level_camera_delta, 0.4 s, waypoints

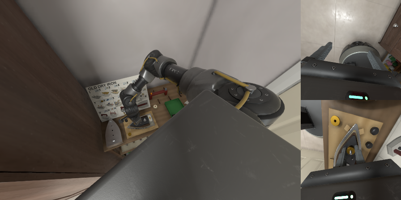R -113 749 317, 0 100 0, -72 0 69, 24. L -277 1039 -444, 0 100 0, -32 0 95, 110. Base. Head -40 55. Camera 1608, 0 82 57, 100 0 0

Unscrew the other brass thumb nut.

R501499500500414500510 L500500500 B500500500
